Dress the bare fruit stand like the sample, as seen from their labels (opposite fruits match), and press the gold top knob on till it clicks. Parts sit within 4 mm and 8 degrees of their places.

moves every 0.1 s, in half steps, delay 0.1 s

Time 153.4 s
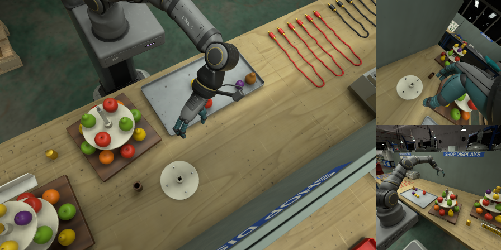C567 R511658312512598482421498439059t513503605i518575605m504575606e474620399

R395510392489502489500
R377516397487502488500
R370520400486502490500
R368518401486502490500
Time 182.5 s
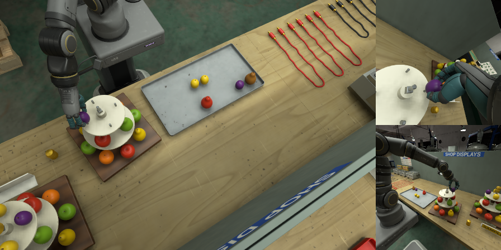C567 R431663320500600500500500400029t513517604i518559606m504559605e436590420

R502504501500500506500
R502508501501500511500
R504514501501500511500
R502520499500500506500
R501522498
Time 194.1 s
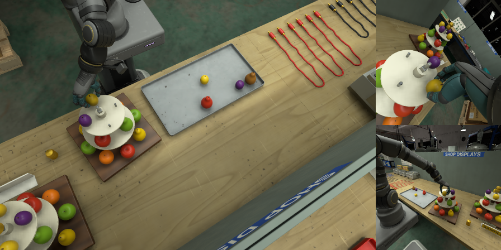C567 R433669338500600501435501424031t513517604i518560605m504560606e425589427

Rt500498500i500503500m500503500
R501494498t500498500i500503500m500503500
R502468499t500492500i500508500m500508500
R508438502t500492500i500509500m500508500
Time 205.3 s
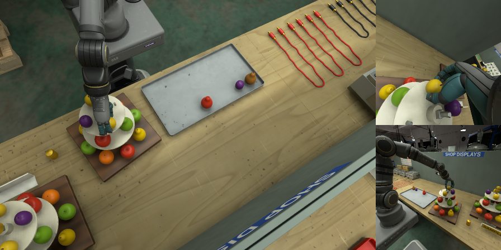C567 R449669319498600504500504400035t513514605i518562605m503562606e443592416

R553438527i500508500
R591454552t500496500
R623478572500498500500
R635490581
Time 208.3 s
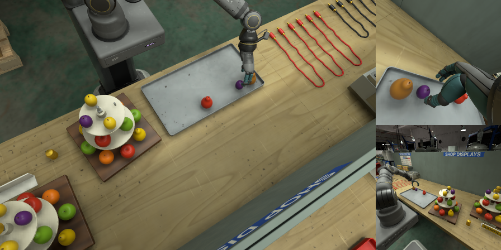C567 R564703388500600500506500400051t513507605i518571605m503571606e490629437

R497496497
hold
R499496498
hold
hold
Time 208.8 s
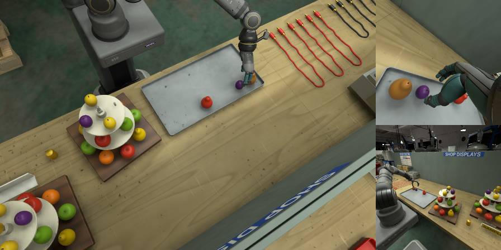C567 R564702388500600500506500400051t513507605i518571605m503571606e489628437

hold
R499524498
R498550499
R498566499
R498564499
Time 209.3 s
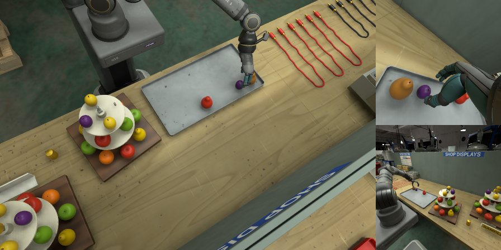C567 R564706388500600500506500400051t513507605i518571605m503571606e490630437

R499550498
R497536497
hold
hold
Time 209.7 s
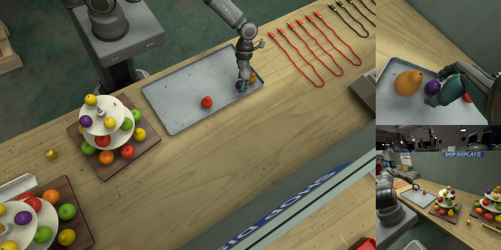C567 R564715388500600500506500400051t513507605i518571605m503571606e492635437

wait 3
R500500500t500503500i500497500m500497500
R500502500t500509500i500491500m500491500
Rt500512500i500488500m500488500
Rt500512500i500488500m500487500
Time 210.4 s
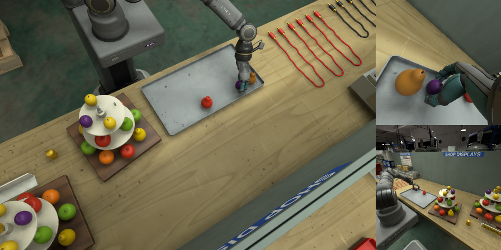C567 R564716388500600500506500400045t513510605i518568605m503568606e492636437

Rt500511500i500488500m500487500
R499494498t500501499i500499499m500499499
R497468497t500506498i500498499m500499498
R491438495t501513497i499496498m500499498
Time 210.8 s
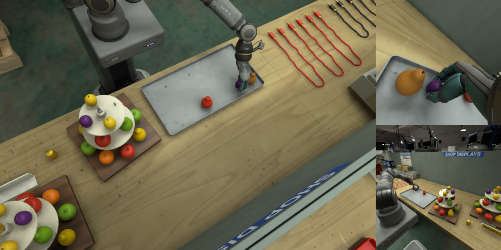C567 R564716388500600500506500400030t513515605i518558606m503558607e492636437

R464414482500496500500t501514497i499494498m500497498
R428412468500492500500i500492498m501495498
R394424454500488500500m501494499
R376436447500486500500
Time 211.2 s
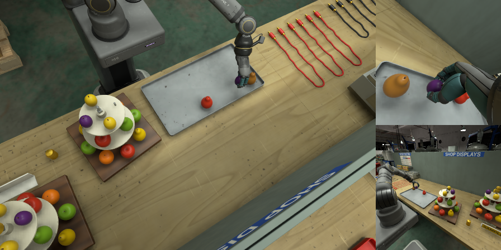C567 R560705385500600500508500400029t513518604i518559605m503560605e488625438

R370444443499486502500
R367446442499486502500
R367448442499486502500
R367448442501484502500
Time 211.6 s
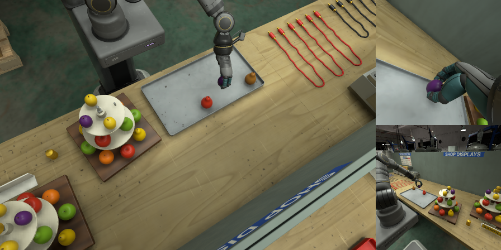C567 R539694376501600500516500401029t513518604i518559605m504559606e475607438

R369448441501484502500
R369448441501484502500
R367450440500486500500
R367450442500486500500
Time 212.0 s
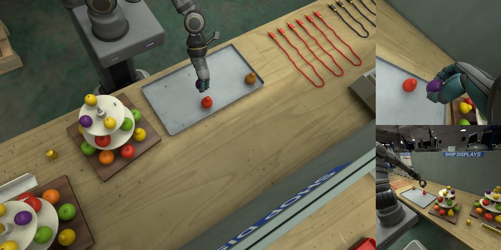C567 R517686366500600500526500403029t513518604i518559605m504559606e457595433

R367450442500486500500
R369448441501486502500
R369448441501486502500
R369448441499484502500e355510478
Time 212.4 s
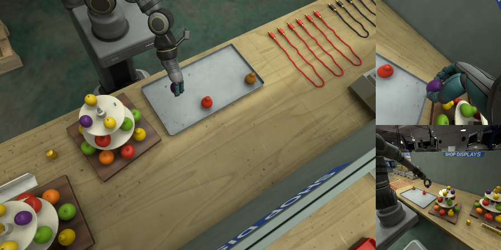C567 R494677357501600500534500406029t513518604i518559605m504559606e435589427

R369448441500484500500e352524482
R369450443500484500500e355538483
R371450441502486501500e366548488
R376454445499486502500e382554490
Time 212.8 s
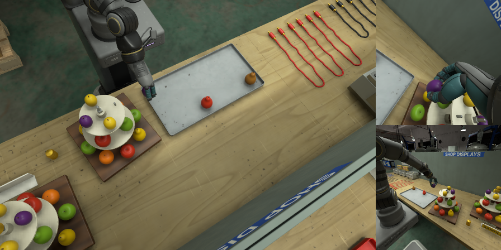C567 R472668347501600500542500409029t513518604i518559605m504559606e410592424

R391472451499488502500
R413492461499490502500
R447504475
R475504487
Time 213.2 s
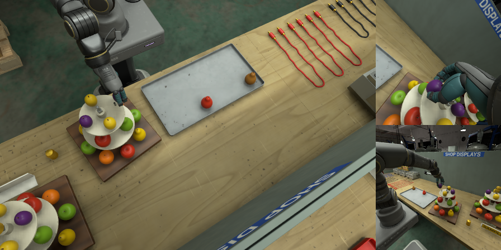C567 R453662338501600500549499413029t513518604i518559605m504559606e393600422

R493502494500498500500
hold
hold
hold
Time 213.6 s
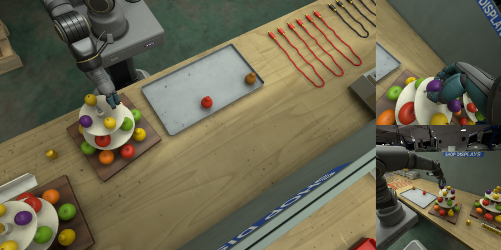C567 R450663337500600500551500414029t513518604i518559605m504559606e391602421

R501504502500500506500
R501510504501500511500
R501518504
R501522502
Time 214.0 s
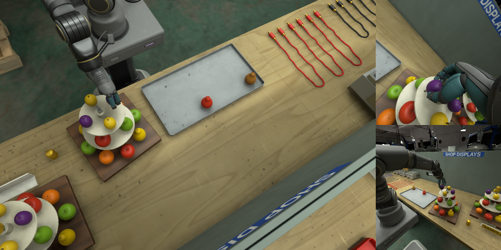C567 R450664337498600500551501414029t513518604i518559605m504559606e392601422

R500522500
R501522498
R501518498
R503514497
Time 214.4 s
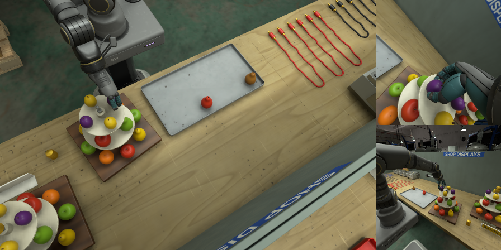C567 R450667338496600500551502414029t513518604i518559605m504559606e393600421

hold
hold
hold
R500500500
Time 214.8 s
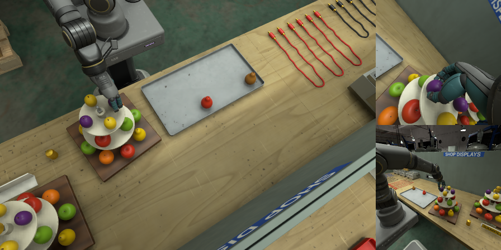C567 R450669337496600500551502414029t513518604i518559605m504559606e394600420

hold
hold
R503500497
R504500495
hold
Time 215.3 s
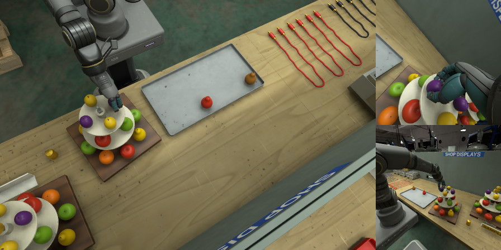C567 R450669338496600500551502414029t513518604i518559605m504559606e394600420

hold
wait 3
R502502501
hold
Ri499493499m500494498
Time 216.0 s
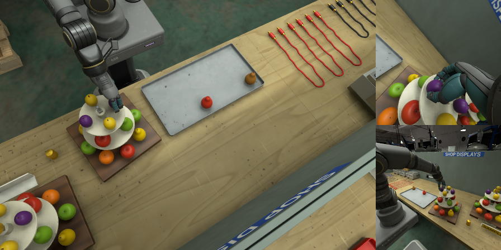C567 R451669337496600500551502414029t513518604i518559605m504559606e394600420

hold
hold
Rt501506499i500496499m500497499
Rt501500500i501500500m501500500
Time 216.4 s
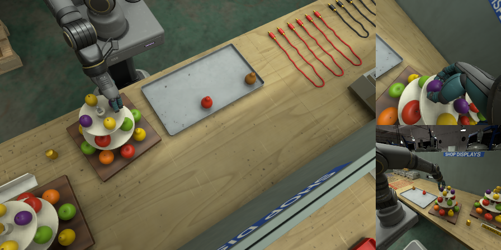C567 R451669337496600500551502414029t513518604i518559605m503559606e394600420

R500498500t500499500i500501500m500501500
Rt500499500i500502500m500502500
Rt500498500i500502500m500502500
R502496499t500497500i500503500m500503500
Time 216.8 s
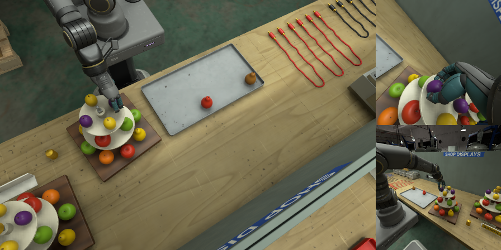C567 R451669337496600500551502414033t513516604i518561605m503561606e394600420

R502472499t500493500i500508500m500509500
R496446501500502500500t500495500m500508499
R461428514500506500500m500505499e464518540
R422432526501512498500i499502500e447530562
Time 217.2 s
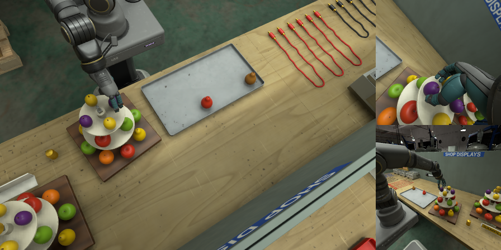C567 R451664338496600500550502414046t513510604i518568605m503569605e394600421

R384460520501516498500e444538567
R368492498501520498500e454534554
R368528467500522500500e469528521
R375552442500522500500
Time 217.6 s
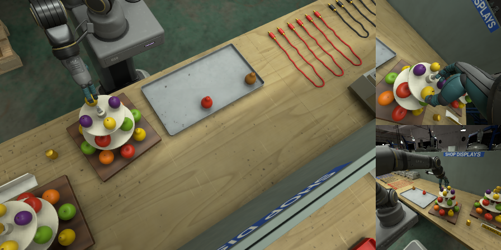C567 R432658340497600500542501409047t513510604i518569605m503570605e385605431

R385568427500522500500
R391574420500522500500
R397578415500522500500
R399582416498522499500e479538432
